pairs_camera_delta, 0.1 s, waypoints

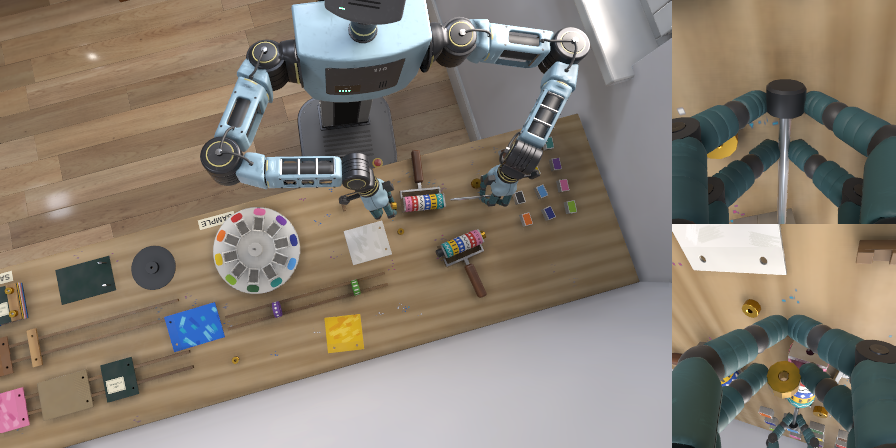R 139 -45 1096, 42 35 83, -12 -89 44, 0, tips 19 -4 130, 19 9 130, -19 17 131, -19 -18 131. L 450 -84 1146, 2 34 94, 11 93 -34, 19, tips 19 18 131, 19 -16 131, -19 -9 130, -19 10 131. Base. Camera 1164, 0 -12 -99

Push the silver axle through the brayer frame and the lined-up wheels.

R: position x=+13 y=-3 z=+44 rotation rx=+1.1 ry=+1.5 rz=+0.3 grip=+1 thumb thumb_x=+0 thumb_y=+1 thumb_z=+0 index index_x=+0 index_y=-3 index_z=-1 middle middle_x=+0 middle_y=-5 middle_z=-2 ring ring_x=+0 ring_y=+5 ring_z=-1 | L: position x=+0 y=+0 z=-1 grip=-15 thumb thumb_x=+0 thumb_y=-8 thumb_z=-2 index index_x=+0 index_y=+14 index_z=-5 middle middle_x=+0 middle_y=+12 middle_z=-5 ring ring_x=+0 ring_y=-13 ring_z=-5 | base forward=+0 left=+0 turn_left=+0.0
